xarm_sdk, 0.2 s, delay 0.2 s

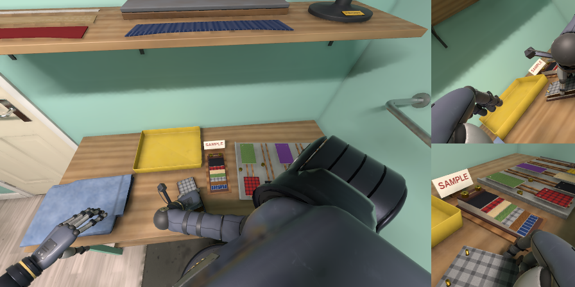R 410 -156 31, 51 -19 -84, -34 -94 0, 51, tips 16 2 125, 15 91 126, 6 45 62, -10 43 56, -22 41 51. L 451 177 190, 18 -46 -87, -30 81 -50, 96, tips 15 12 123, 21 -106 124, 4 -106 125, -13 -107 122, -28 -104 102. Base. Head -42 52. Camera 106 -50 795, 46 -41 -79, -67 -74 0
right.set_servo_cartesian([410.4, -155.8, 31.1, 179.8, -33.0, -19.8])
right.set_gripper_position(450)
right.move_thumb(15.9, 2.1, 124.9)
right.move_index(15.1, 90.9, 126.0)
right.move_middle(6.4, 45.0, 62.3)
right.move_ring(-10.0, 42.8, 55.9)
right.move_little(-21.7, 41.3, 51.0)
left.set_servo_cartesian([451.5, 176.5, 190.5, -150.3, 0.2, -159.4])
left.set_gripper_position(850)
left.move_thumb(15.4, 12.2, 122.8)
left.move_index(21.0, -105.8, 124.1)
left.move_middle(4.1, -106.2, 125.3)
left.move_ring(-12.5, -106.9, 121.9)
left.move_little(-28.2, -104.4, 102.2)
base.move(0.0, 0.0, 0.0)
head.move(-42.1, 51.9)

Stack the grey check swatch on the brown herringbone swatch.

right.set_servo_cartesian([410.5, -155.7, 25.0, 179.8, -33.0, -19.8])
right.set_gripper_position(317)
right.move_thumb(16.9, 30.1, 123.9)
right.move_index(16.5, 65.1, 124.7)
right.move_middle(6.5, 45.0, 62.2)
right.move_ring(-10.2, 43.1, 55.7)
right.move_little(-21.1, 40.5, 51.7)
left.move_thumb(15.5, 12.3, 122.8)
left.move_index(21.1, -105.5, 124.1)
left.move_middle(4.2, -106.1, 125.2)
left.move_ring(-12.4, -106.3, 121.9)
left.move_little(-27.8, -104.3, 102.0)
base.move(-0.1, 0.0, 0.0)
